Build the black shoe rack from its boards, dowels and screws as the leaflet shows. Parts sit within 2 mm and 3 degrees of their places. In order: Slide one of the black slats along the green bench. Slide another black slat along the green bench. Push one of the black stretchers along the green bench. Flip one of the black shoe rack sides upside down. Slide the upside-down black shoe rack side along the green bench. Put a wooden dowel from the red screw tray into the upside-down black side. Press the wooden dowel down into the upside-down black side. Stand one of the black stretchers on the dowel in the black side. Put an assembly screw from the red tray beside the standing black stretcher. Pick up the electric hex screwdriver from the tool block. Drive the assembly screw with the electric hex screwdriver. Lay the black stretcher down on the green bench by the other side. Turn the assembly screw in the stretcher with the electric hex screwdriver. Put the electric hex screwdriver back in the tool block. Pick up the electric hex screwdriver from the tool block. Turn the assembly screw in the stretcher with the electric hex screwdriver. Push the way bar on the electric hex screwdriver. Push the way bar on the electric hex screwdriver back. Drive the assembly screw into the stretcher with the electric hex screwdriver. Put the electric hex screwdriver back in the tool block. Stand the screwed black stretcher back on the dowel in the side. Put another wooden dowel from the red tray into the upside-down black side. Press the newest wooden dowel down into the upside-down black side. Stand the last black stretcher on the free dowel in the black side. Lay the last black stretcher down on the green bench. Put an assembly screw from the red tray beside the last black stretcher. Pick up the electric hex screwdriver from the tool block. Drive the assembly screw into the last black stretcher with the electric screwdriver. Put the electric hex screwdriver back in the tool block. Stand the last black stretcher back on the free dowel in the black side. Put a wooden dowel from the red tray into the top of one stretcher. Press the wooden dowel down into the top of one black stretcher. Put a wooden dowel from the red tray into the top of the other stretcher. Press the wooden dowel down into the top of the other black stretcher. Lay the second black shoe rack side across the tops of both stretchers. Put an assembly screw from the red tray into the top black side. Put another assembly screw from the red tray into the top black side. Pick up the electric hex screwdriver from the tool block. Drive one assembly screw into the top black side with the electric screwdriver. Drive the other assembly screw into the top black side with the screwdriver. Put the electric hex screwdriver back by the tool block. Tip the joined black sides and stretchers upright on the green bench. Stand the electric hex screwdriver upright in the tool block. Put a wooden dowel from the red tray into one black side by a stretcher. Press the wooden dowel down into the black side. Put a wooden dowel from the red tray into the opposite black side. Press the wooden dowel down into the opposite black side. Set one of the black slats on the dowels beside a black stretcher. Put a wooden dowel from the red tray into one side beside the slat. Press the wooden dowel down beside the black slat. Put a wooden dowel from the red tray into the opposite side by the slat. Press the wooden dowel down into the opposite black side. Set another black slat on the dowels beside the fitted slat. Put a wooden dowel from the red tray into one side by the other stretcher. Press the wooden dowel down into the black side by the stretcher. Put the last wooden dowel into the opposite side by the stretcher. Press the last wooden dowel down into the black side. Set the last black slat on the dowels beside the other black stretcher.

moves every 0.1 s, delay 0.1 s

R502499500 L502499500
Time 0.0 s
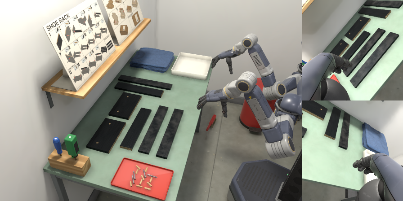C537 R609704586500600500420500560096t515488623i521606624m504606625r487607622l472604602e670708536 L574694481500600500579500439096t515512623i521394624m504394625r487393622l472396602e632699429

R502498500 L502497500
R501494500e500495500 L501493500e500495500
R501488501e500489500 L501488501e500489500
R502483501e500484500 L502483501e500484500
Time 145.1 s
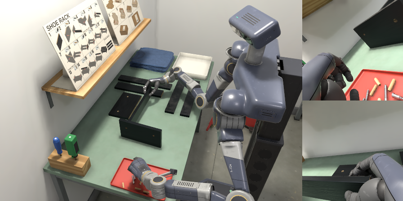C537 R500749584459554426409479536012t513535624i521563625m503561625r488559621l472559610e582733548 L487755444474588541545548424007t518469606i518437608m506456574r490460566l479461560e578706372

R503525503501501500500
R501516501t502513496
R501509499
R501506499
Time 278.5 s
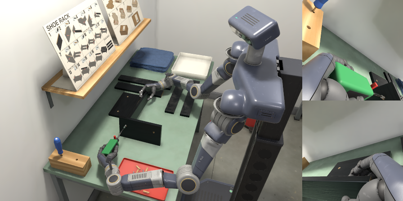C537 R494759589462538415407483534028t515524624i521568625m504566625r488567622l472569609e576727561 L454746472532511594594482470035t515477624i521427625m505426625r487433622l472431609e540727412

Rt500503500i500496500m500495500r500495500l501494500
Rt500503500i500495500m500495500r500495500l501494500
Rt500504500i500501500m500495500r500495500l500494500
Ri500502500m500495500r500494500l500495500
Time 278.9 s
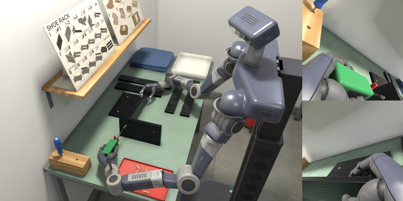C537 R494759589462538415407483534020t515527624i521564625m504561625r488561622l473562609e576726561 L454746472532511594594482470035t515477624i521427625m505426625r487433622l472431609e540727412

Rt499504500m500499500r500494500l500494500
Rt499504500r500494500l500494500
Rt500502500m500501499r500495500
Rt502518494i499490497m500493497r500501499l500503500
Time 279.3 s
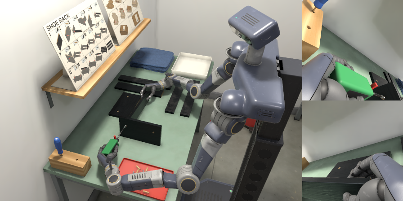C537 R494759589462538415407483534016t515531624i521566625m504558626r488554622l472555610e576726561 L454746472532511594594482470035t515477624i521427625m505426625r487433622l472431609e540727412

Rt504536483i499480493m501488495
Rt507547471i499474489m501484493
Rt506544472m501484492r501493497
Rt506544473i499475489m501481491r501491496l500499500
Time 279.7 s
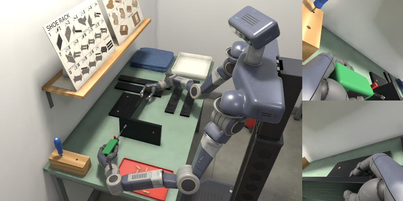C537 R494759589462538415407483534009t516535623i520561624m504558626r487556622l472557610e576727561 L454746472532511594594482470035t515477624i521427625m505426625r487433622l472431609e540727412

Rt506543473l500498500
hold
Rt505544472
hold
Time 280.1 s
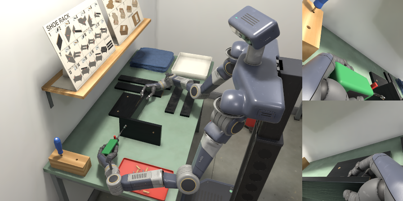C537 R494759589462538415407483534008t517535623i523561625m500556625r487554621l472556610e576726561 L454746472532511594594482470035t515477624i521427625m505426625r487433622l472431609e540727412

hold
hold
R501498498
Ri496475488m505482490r501494497
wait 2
R501504499
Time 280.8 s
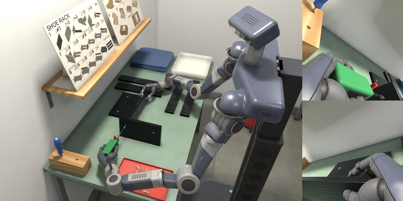C537 R494759589462538415407483534009t517535623i523561625m502557626r487555621l472556610e576727561 L454746472532511594594482470035t515477624i521427625m505426625r487433622l472431609e540727412

R501507499499500500500t503544473r501494498
R501506500
R501508500m503481489
hold
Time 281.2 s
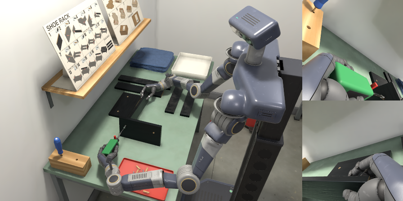C537 R494760589462537415407483534008t518535623i523561625m502556626r488554621l472556610e575726562 L454746472532511594594483470035t515477624i521427625m505426625r487433622l472431609e540727412

hold
hold
hold
R501509499t499544473i496474487m500482490
R501511499
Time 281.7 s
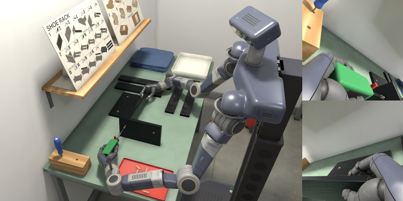C537 R494760589462537415407482534009t519535623i524561625m505557625r488554621l472556610e575725563 L454746472532511594594483470035t515477624i521427625m505426625r487433622l472431609e540727412

R501512499t503545471i497476489m500484492r501494497
hold
Lt507454478m499519492
hold
